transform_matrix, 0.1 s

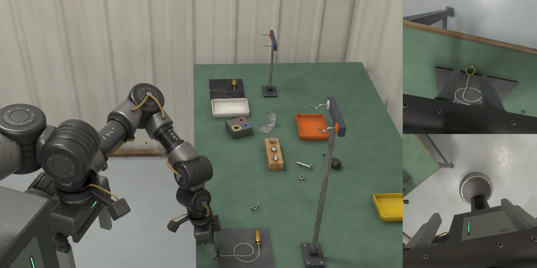R 315 31 563, 0 0 -100, 0 -100 0, 110. L 364 544 45, 24 9 -97, -33 94 0, 38. Camera 721 -507 1272, -28 76 -59, 94 34 -1
right matrix: 1.000 0.000 0.000 0.315 0.000 -1.000 0.000 0.031 0.000 0.000 -1.000 0.563; gripper: 0.110
left matrix: -0.912 -0.333 0.238 0.364 -0.322 0.943 0.087 0.544 -0.253 0.003 -0.967 0.045; gripper: 0.038

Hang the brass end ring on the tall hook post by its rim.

right matrix: 1.000 0.000 0.000 0.315 0.000 -1.000 0.000 0.030 0.000 0.000 -1.000 0.563
left matrix: -0.897 -0.358 0.259 0.364 -0.343 0.934 0.102 0.545 -0.278 0.003 -0.960 0.041
